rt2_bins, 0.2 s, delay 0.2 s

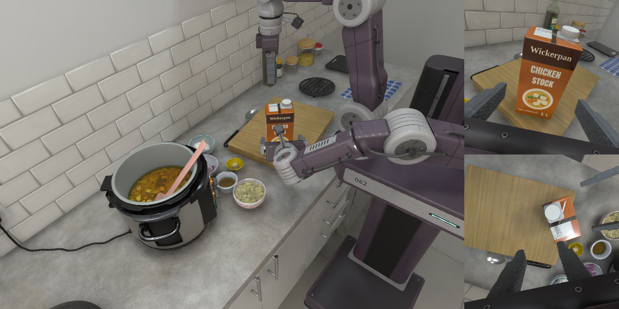R 50 -505 331, 0 0 -100, 82 57 0, 50. L 146 -393 172, -69 -58 -43, -65 76 1, 110. Camera 755 32 807, -49 -55 -68, -67 73 -10

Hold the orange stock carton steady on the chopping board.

1 128 128 128 128 128 128 139 128 128 128 128 128 128 0
